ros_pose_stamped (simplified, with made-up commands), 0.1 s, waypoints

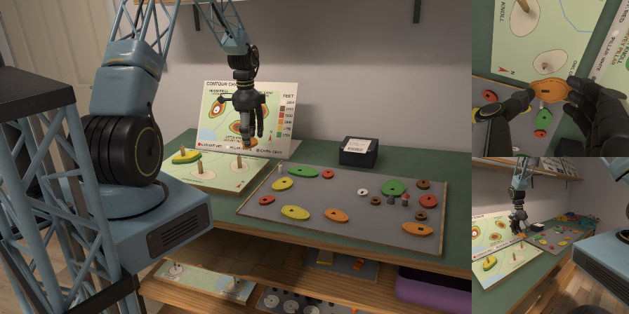R 668 281 144, 0 0 -100, 83 56 0, 62, tips 0 -41 175, 30 38 178, 0 44 178, -30 38 177. Base. Camera -219 -661 661, 59 69 -42, 73 -68 -9
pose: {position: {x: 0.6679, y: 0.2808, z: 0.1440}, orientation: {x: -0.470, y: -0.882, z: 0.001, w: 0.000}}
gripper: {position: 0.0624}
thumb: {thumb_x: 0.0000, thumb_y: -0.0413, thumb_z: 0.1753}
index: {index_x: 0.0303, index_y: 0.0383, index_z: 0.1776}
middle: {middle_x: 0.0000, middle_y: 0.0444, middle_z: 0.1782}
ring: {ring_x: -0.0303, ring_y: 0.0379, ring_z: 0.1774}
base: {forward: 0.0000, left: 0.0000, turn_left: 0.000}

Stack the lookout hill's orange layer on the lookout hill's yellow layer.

pose: {position: {x: 0.6268, y: 0.3737, z: 0.1437}, orientation: {x: -0.594, y: -0.804, z: 0.001, w: 0.000}}
gripper: {position: 0.0477}
thumb: {thumb_x: 0.0000, thumb_y: -0.0366, thumb_z: 0.1746}
middle: {middle_x: 0.0000, middle_y: 0.0378, middle_z: 0.1768}
ring: {ring_x: -0.0303, ring_y: 0.0378, ring_z: 0.1775}
base: {forward: 0.0004, left: 0.0000, turn_left: 0.000}
